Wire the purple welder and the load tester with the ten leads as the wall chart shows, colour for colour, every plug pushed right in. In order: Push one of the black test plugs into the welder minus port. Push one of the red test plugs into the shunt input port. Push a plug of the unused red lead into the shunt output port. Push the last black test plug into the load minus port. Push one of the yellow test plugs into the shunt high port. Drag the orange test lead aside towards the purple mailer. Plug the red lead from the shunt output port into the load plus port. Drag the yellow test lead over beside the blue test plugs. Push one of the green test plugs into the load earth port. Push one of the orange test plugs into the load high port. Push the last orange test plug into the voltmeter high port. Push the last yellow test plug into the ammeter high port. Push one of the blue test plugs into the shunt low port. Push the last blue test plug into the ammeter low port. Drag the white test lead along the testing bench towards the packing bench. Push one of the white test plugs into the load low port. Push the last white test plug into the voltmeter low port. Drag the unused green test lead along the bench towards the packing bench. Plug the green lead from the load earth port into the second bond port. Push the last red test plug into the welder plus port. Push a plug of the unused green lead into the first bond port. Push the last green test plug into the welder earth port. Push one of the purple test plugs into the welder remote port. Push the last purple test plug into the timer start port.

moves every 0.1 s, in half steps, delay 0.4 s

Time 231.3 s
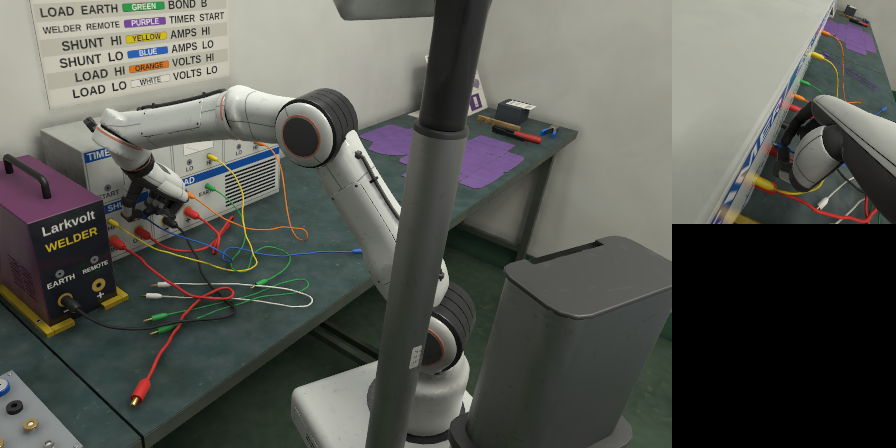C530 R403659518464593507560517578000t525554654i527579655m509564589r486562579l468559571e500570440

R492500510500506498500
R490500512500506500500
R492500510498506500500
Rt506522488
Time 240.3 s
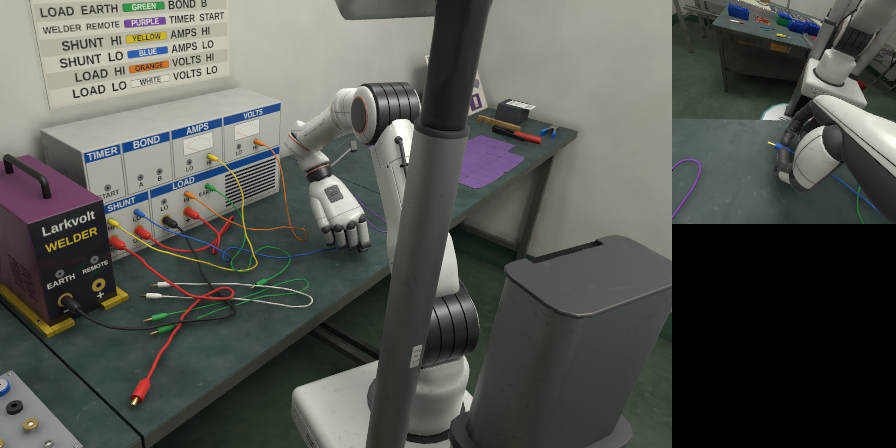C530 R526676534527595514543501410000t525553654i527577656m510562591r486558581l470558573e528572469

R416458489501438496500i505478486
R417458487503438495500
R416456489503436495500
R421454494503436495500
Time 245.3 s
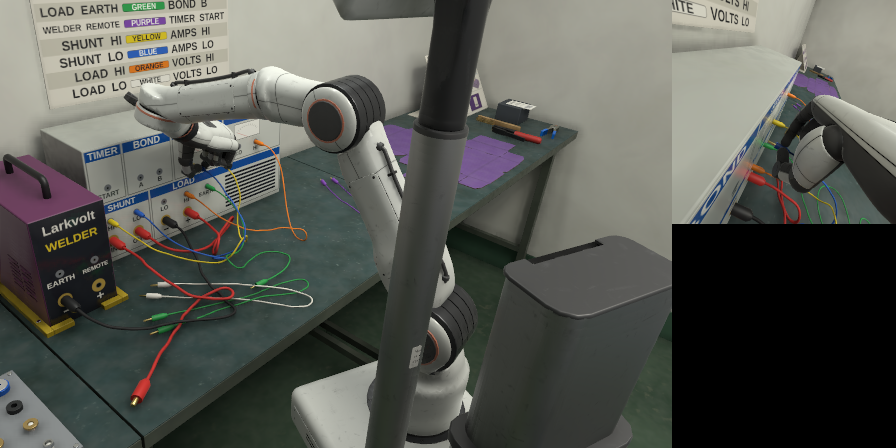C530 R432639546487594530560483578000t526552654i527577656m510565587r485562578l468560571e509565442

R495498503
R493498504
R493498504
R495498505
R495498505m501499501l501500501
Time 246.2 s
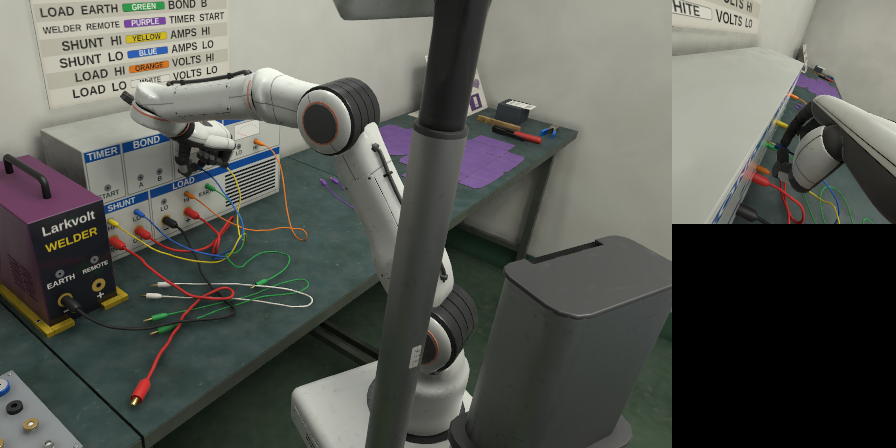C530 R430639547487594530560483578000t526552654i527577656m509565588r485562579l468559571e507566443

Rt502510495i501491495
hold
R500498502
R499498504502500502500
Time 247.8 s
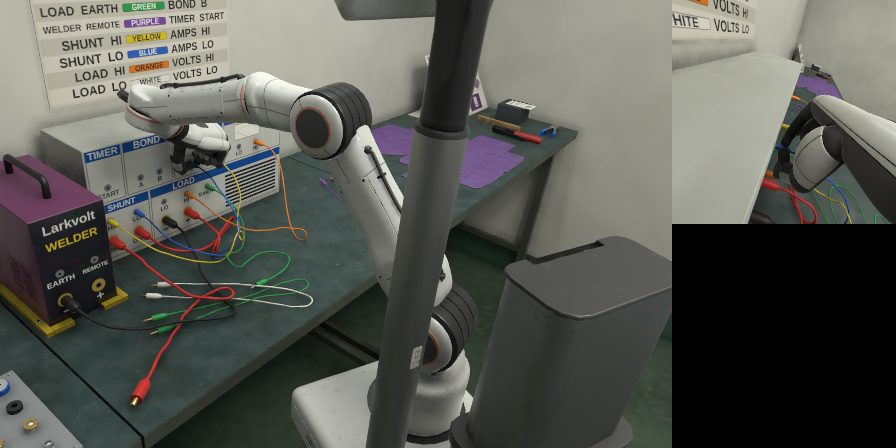C530 R426639549484592535565483574000t524553654i526577656m510564589r485562579l468559572e504569445

R492500510500500500500
hold
Rt505518491i504481489
R495500507500494498500t502507497i502492496
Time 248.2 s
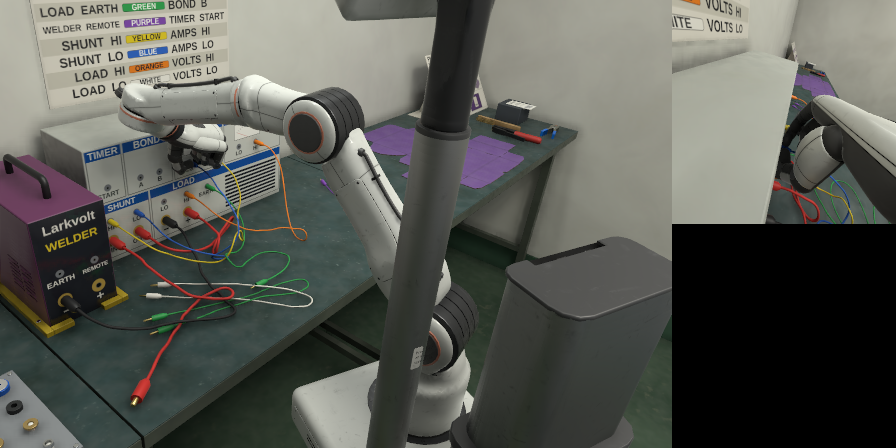C530 R426639550485592537569483570000t522553653i526578656m510564589r485562579l468559572e502571446

R499500506499488496500t500499500i500501500l500500501
R503502503497486497500l500500501
R506502499498486498500t501498500i499502500l501500500
R505502497498490498500t501497500i500502500l501500500
R507498496t501494500i499506500m500500502r500499501l501499501
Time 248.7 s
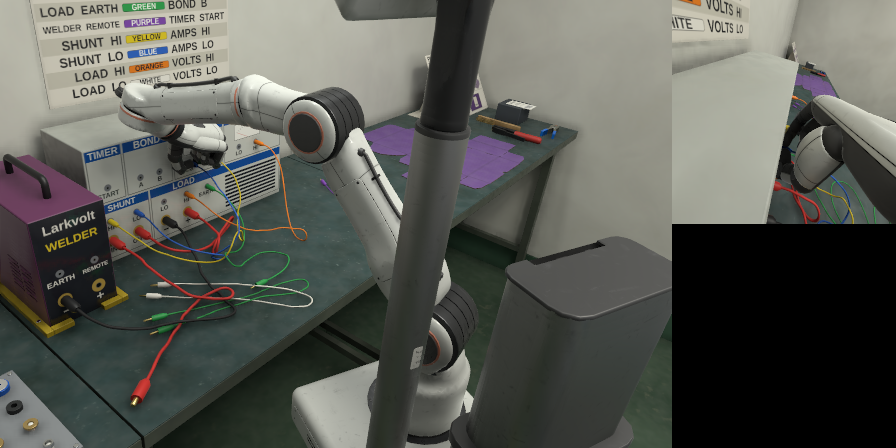C530 R426639550485592536568483571000t521553654i526578656m510564589r485562579l468559572e502570446

R514478487500498500500t502492501i499510500m500499508r500497505l501497504
R525458472t502495501r501495507l502496506
R543462454497508505500t501499501i499504500m499500508r500499507l501498507
R559488440491518508500t501505500i500498500m499499510r500499510l501499509
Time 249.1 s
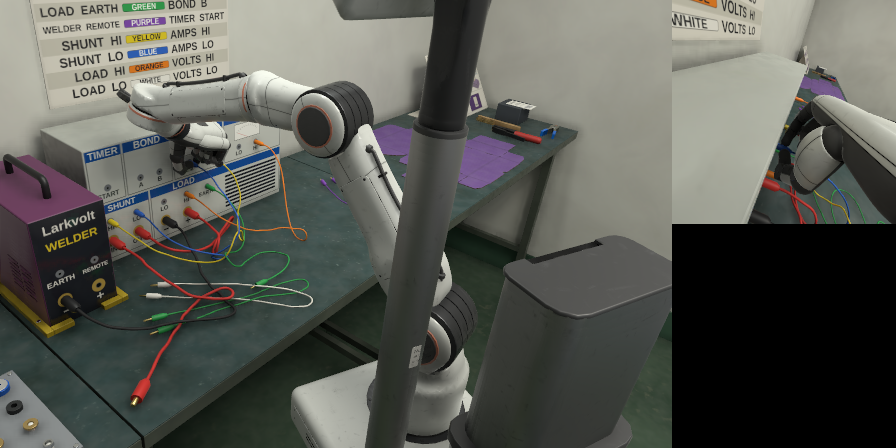C530 R426639550483593534561483578000t522551653i526580656m510564589r485562579l468559572e505568445

R567518430486532513500i500498500l501500506
R571538423483544518500t501511497i501492497m500499503r500499502l501500501
R569548420481552516500t500501500i500496500m500501502r500499502l501500501
R568550416479556515500t501504498i501494498m500501500r500500499l500500499
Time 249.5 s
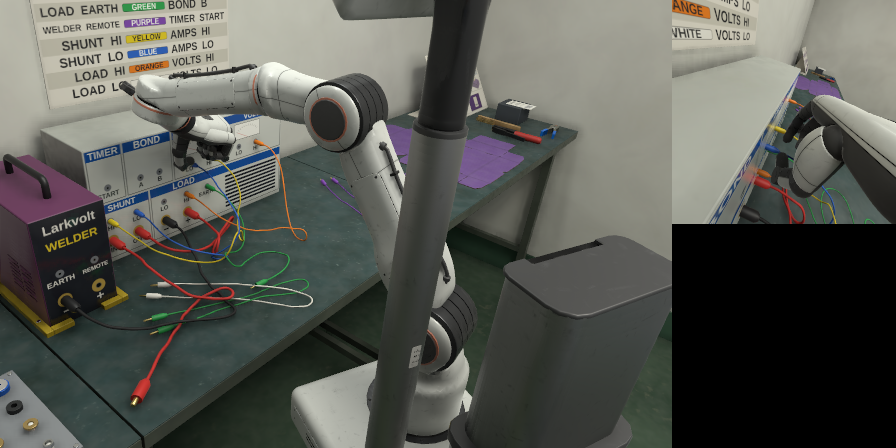C530 R431633544482593533562484577011t524544654i525589656m509563597r486558586l469555578e511563440

R564548417480556512500t500496502i500501502m500501502r500500502l500500502
R563544415480558510500t500502500i500496499m500500499r500500499l500501500
R565542412481558506500t499497502i499501502m500500501r500500501l501500501
R565542414480558504500i500501501
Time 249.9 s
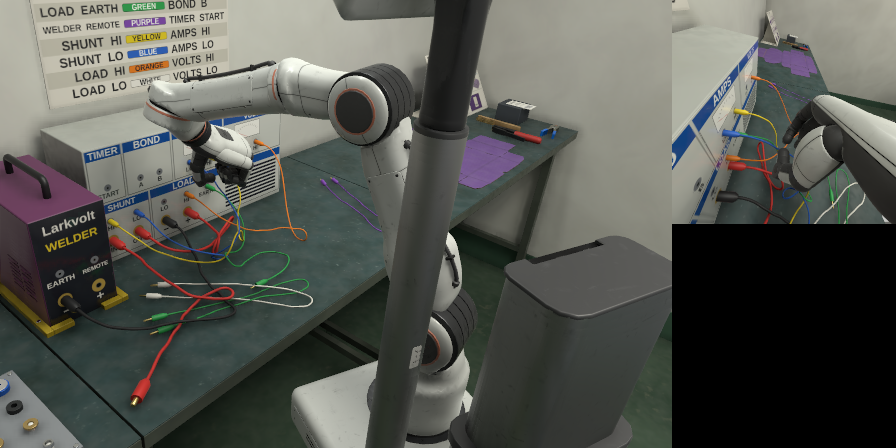C530 R445640528480593530583500556000t525553653i526584655m509561603r486557592l470555583e519558434

R568542418480558502500
R570542417480560500500i500501500
R568540418479558498500
R564538419481558496500
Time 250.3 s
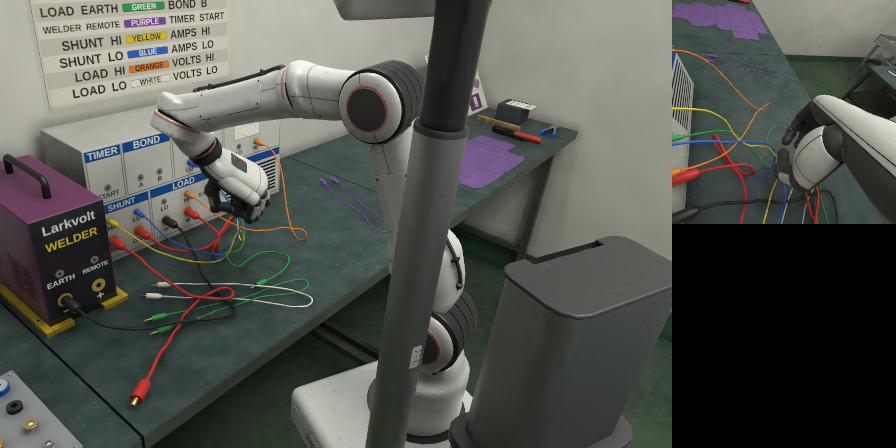C530 R459650509483595526598514516000t525551654i526582656m509562604r486557593l470556584e523556432

R562536417480558494500
R558536420480556492500
R549542434482548492500
R539546451486536493500
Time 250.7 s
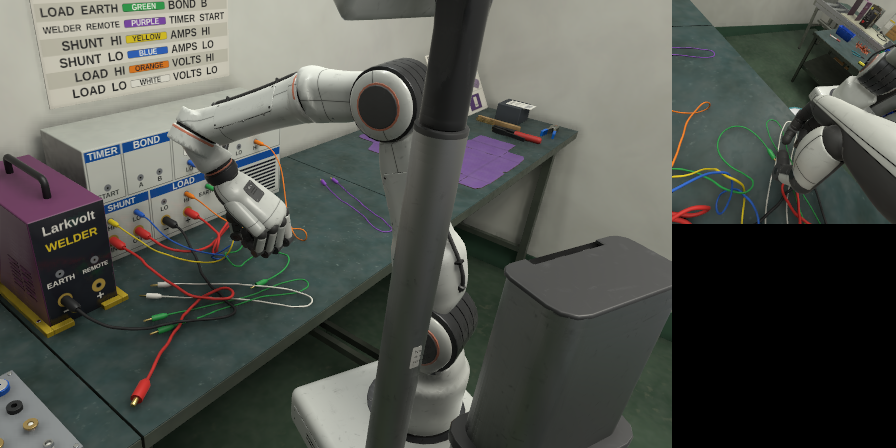C530 R473659491491598520595515471003t524549655i526585657m509562605r486557594l470555585e526555431

R525544472491522496500
R512536491
R506522501
R504508501498500500500
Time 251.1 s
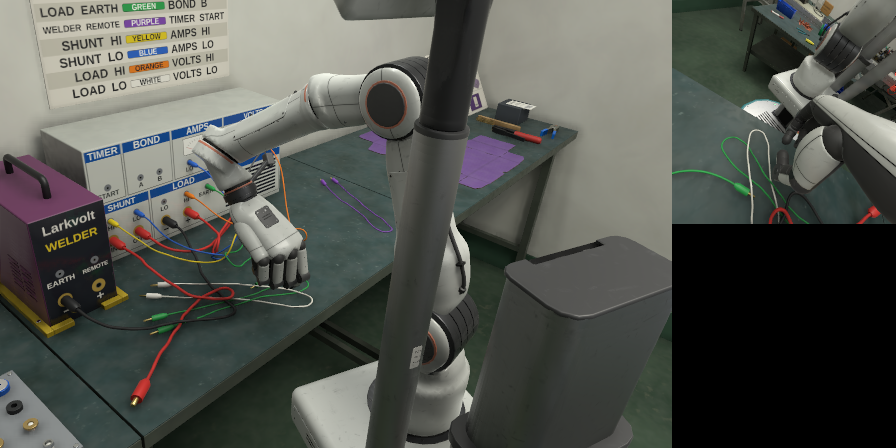C530 R485667474502599510576505436003t524549655i525585657m509562605r486557594l470555585e529554431

hold
hold
hold
hold
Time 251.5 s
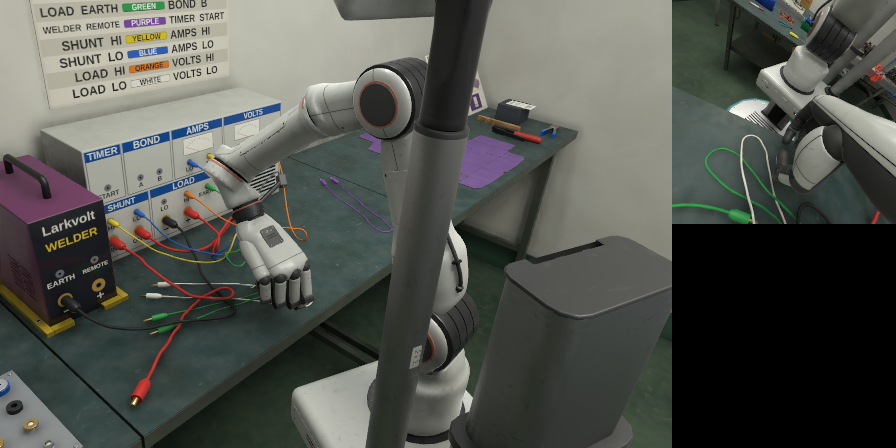C530 R489675470504600506570501428003t524549655i525585657m509562605r486557594l470555585e527555434

hold
R525512523500500498500
R545524539
R532530526498500500500
R507528503
R497522495
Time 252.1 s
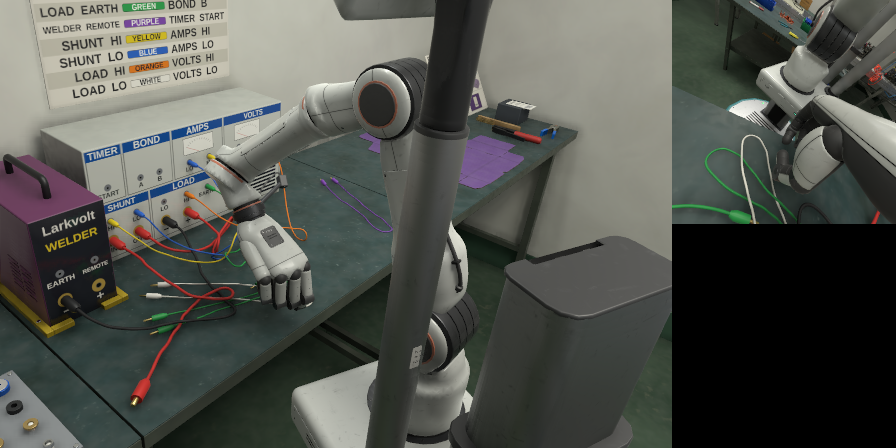C530 R489676471504600506570501428003t524549655i525585657m509562605r486557594l470555585e527555434

R499516496
hold
hold
R500502500500500500500t500503500i500498500
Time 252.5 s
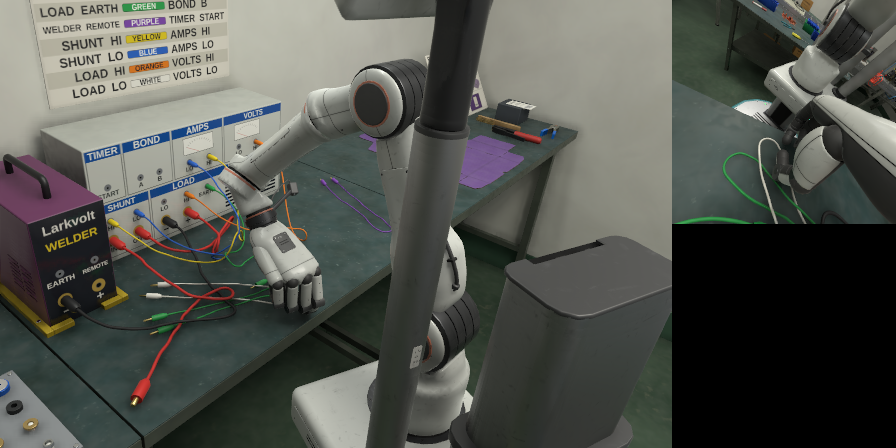C530 R494682475505600504570500428003t524549655i525585657m509562605r486557594l470555585e526556438

Rt500505500i500496500
hold
Rt500504500i500496501
Rt500503500i500496501
Ri500496501
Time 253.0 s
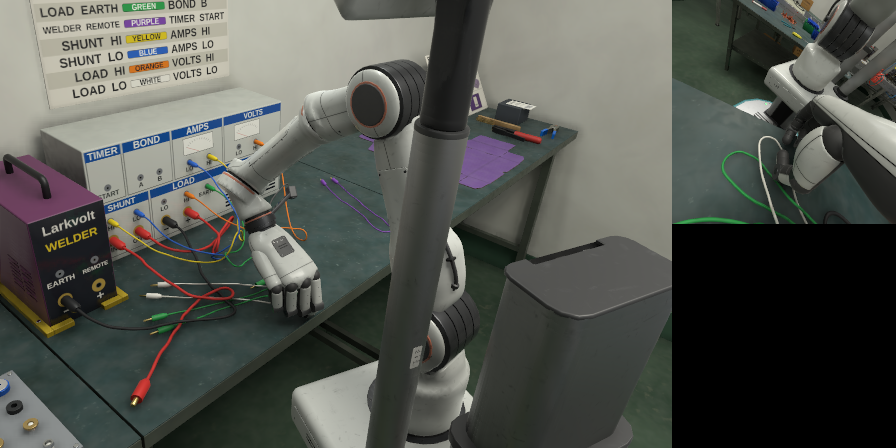C530 R494683475505600505570500428002t524550655i526584656m509562605r486557594l470555585e525557438

Rt500503500i500496500
Rt500504500i500495500
hold
R502502502t500504500i500496500
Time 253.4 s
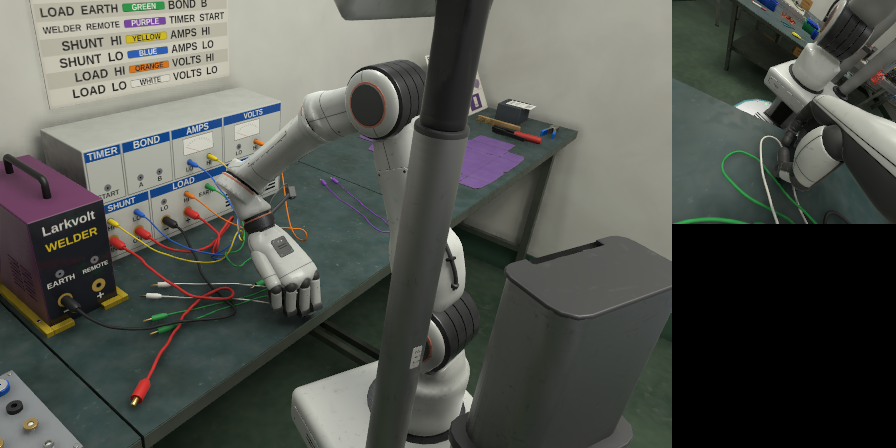C530 R494683474505600505569500428000t524555654i526580656m509562605r486557594l470555585e525557438

Rt501504500i501496500
Ri501495500
Rt501502499i500497499
Rt501509495i501492495m500500497r500500497l500501497
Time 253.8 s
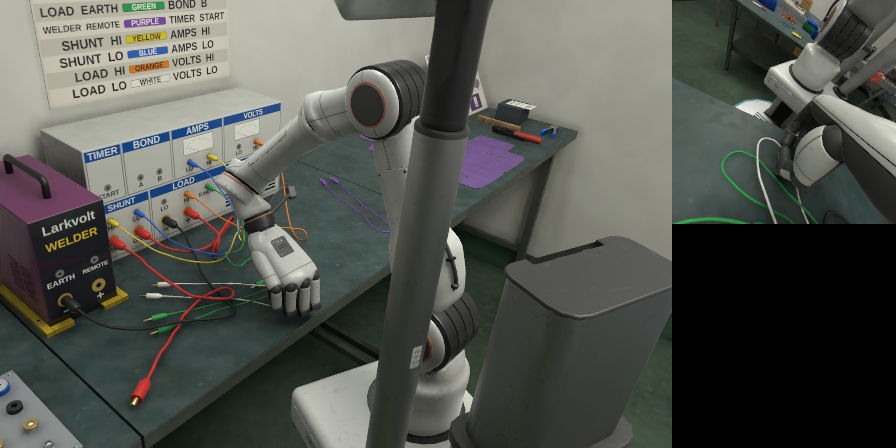C530 R494683475505600505569500428000t524558655i526576656m509562605r486557594l470555585e525557438

Rt502514492i502487492m500500495r500500496l501500496
Rt503516491i503485491r500500496l501501496
Rm500500495r500500496l501501496
Rm500500496r500500496l501501496
Rm500500496r500501496
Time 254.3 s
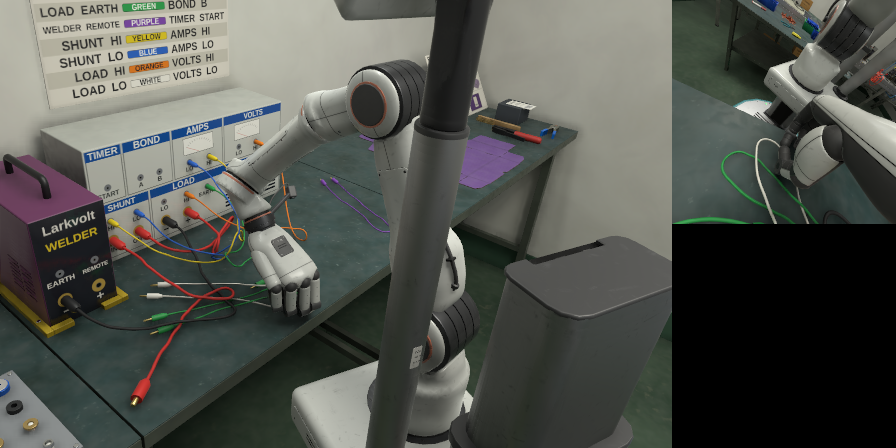C530 R494683475505600505569500428000t524558655i526575657m509562604r486557593l470555584e525557438

Rm500500496r500501496l500501497
Rm500500496r500501496l500501497
Rm500500496r499501496l500501497
Rm500500496r499501497l500501497
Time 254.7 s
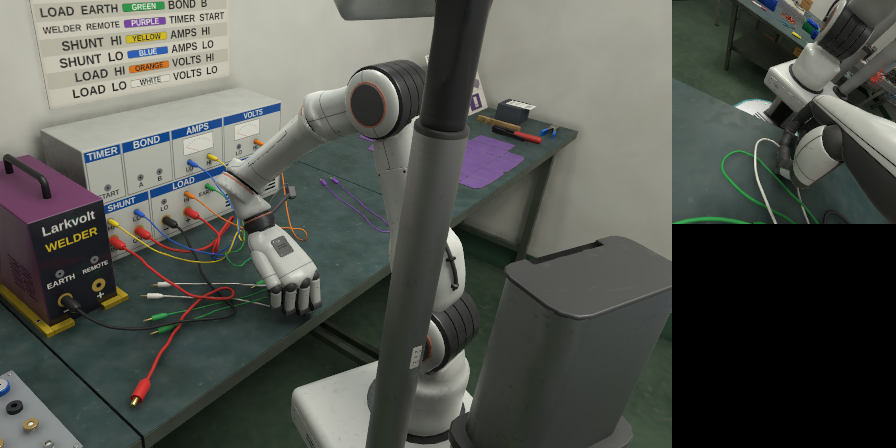C530 R494683474505600505569500428000t525559655i528575657m509562598r486557587l470557579e525557438

R505498503m500501497
R506482509500494500500m500502498r500502498l500501498
R509462514500488500500m500502498l500501499
R510446518500484500500r500502499
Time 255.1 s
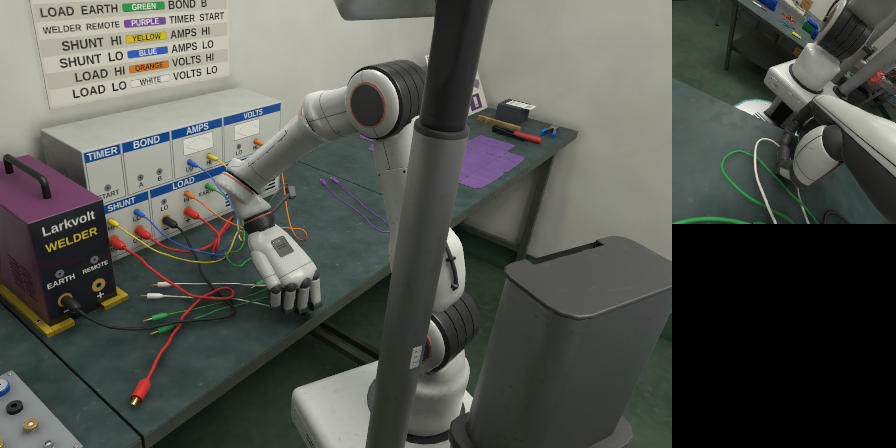C530 R494683474505600505569500428000t525559655i528575657m509562593r486558583l470558575e525557438

R513438522500480500500r499502499
R514430526500478500500
R517428529502478498500
R518422535502476498500
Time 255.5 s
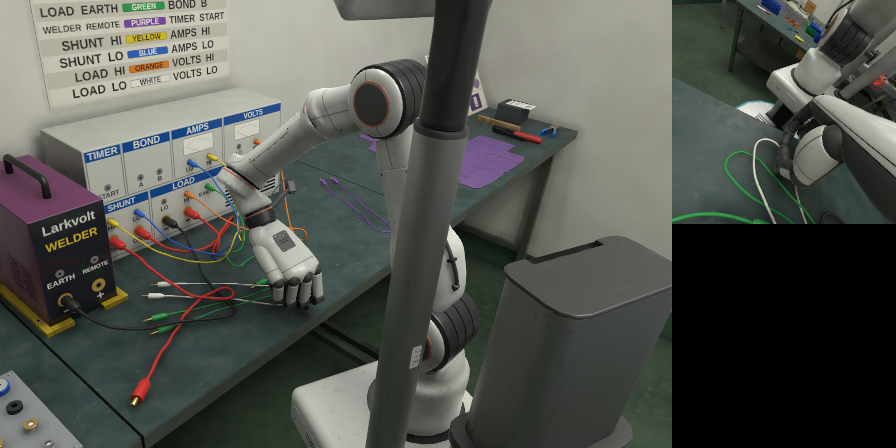C530 R495679476505600505573500431000t525559655i528575657m509564589r486560580l469559572e526556437

R518420537502474498500
R519416541502472498500
R521416540502472498500
R524414546502472498500
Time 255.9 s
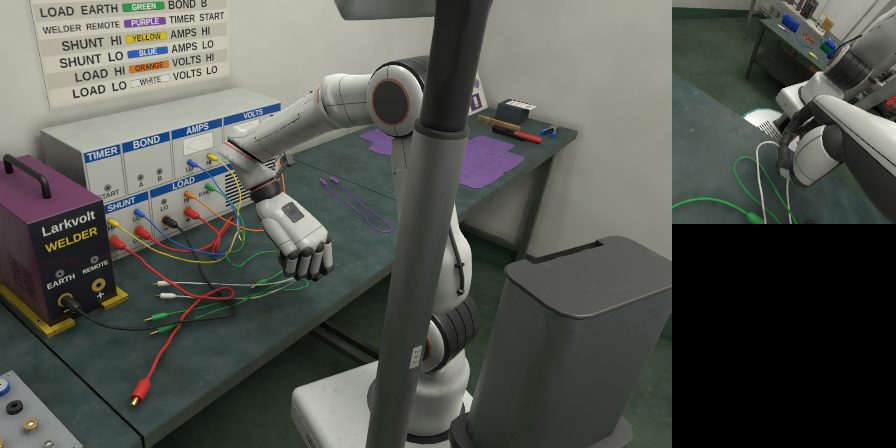C530 R497665482503600505583501444000t525559655i528575657m509564589r485561579l469560572e533553432

R525416548502472498500
R523416550502472498500
R525420550502472498500
R525422552502474498500
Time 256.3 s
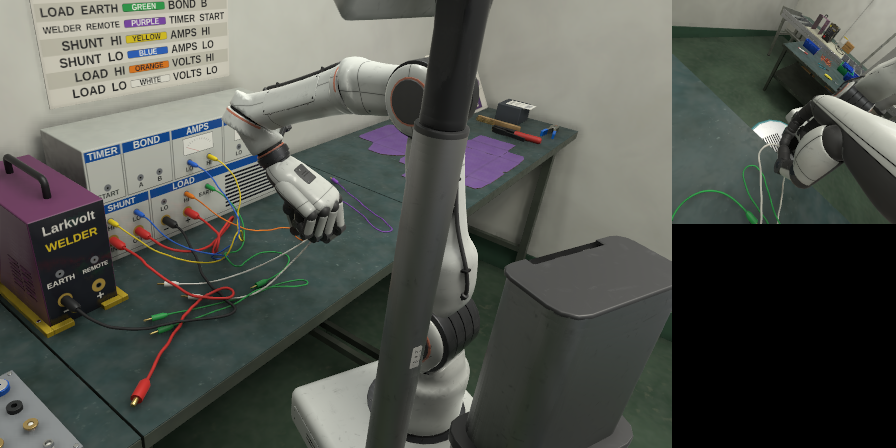C530 R501647490502600506592501462000t525559655i528575657m509564589r485561579l469560572e538552427

R525426552502474498500
R524432552502474498500
R523438550502476498500
R523442550502478498500
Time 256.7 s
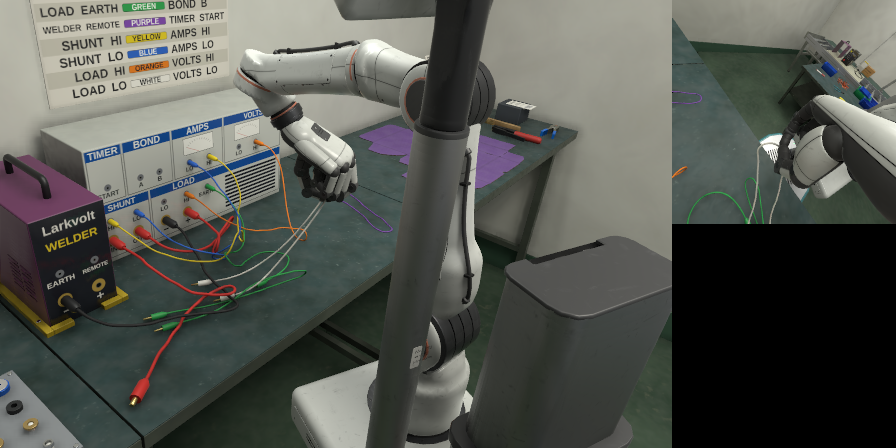C530 R506629501500600506598501482000t525559655i528575657m509564589r485561579l469560572e542551424

R522452546502480500500
R519460541504482499500
R517466533504486499500
R508480519502492500500
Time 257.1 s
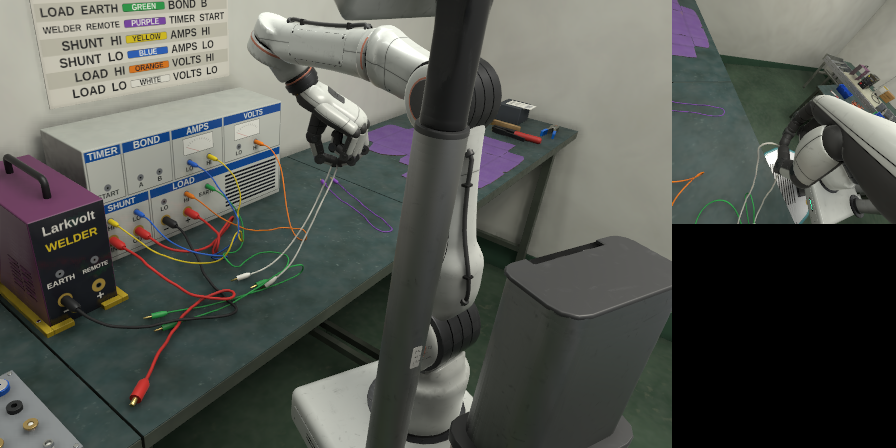C530 R511614512499600506600500501000t525559655i528575657m509564589r485561579l469560572e544551424

R504492507
hold
hold
R502500498502500500500
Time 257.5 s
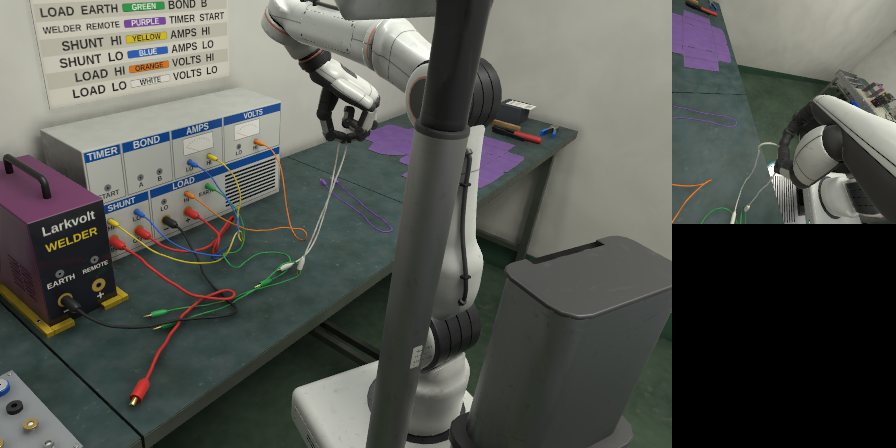C530 R515605521499600506599500515000t525559655i528575657m509564589r485561579l469560572e544551424

hold
hold
hold
hold
